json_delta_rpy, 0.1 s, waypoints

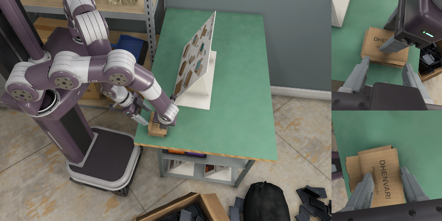R 455 -5 41, -20 31 -93, 98 12 -18, 52. L 380 -16 82, 56 7 -82, 12 -99 -1, 64. Base. Camera 650 -587 1035, -17 54 -83, 96 26 -2

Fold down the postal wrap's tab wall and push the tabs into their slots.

{"right": {"position": {"x": 0.0, "y": 0.3, "z": -2.7}, "rotation": {"roll": 0.1, "pitch": -0.5, "yaw": -0.4}}, "left": {"position": {"x": 25.0, "y": 2.7, "z": -4.5}, "rotation": {"roll": 0.1, "pitch": 0.1, "yaw": 0.1}}}
